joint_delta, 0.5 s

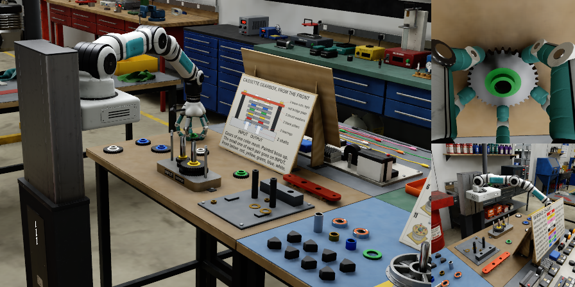R joints -30 80 45 0 55 -3, 674 355 7, 0 0 -100, 84 54 0, 76, tips 0 -47 146, 45 -14 146, 27 37 146, -27 37 146, -44 -14 146. Torso joints 839. Base. Camera -803 -1834 817, 56 77 -31, 81 -59 2

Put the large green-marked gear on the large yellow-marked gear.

R521320744499437479485t500527491i462512484m477469484r522469484l537512483 B500500500
